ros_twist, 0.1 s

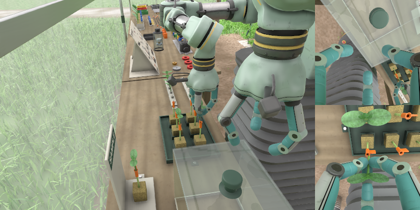R 365 65 161, 0 0 -100, -52 -85 0, 0, tips 0 -8 147, 9 6 146, -5 3 146. L 346 335 289, 0 0 -100, 100 1 0, 54, tips 0 35 147, 30 -18 147, -31 -17 147. Base. Camera 520 596 539, -3 -84 -54, -99 8 -7

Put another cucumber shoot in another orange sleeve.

right_twist: {linear: {x: -0.001, y: 0.005, z: -0.017}, angular: {x: 0.13, y: 0.14, z: -0.13}}
right_gripper: {position: 0.000}
right_thumb: {thumb_x: 0.000, thumb_y: 0.000, thumb_z: 0.000}
right_index: {index_x: 0.000, index_y: 0.000, index_z: 0.000}
right_middle: {middle_x: 0.000, middle_y: 0.000, middle_z: 0.000}
left_twist: {linear: {x: 0.000, y: 0.000, z: 0.000}, angular: {x: 0.00, y: 0.00, z: 0.00}}
left_gripper: {position: 0.054}
left_thumb: {thumb_x: 0.000, thumb_y: 0.000, thumb_z: 0.000}
left_index: {index_x: 0.000, index_y: 0.000, index_z: 0.000}
left_middle: {middle_x: 0.000, middle_y: 0.000, middle_z: 0.000}
cmd_vel: {linear: {x: 0.000, y: 0.000}, angular: {z: 0.00}}
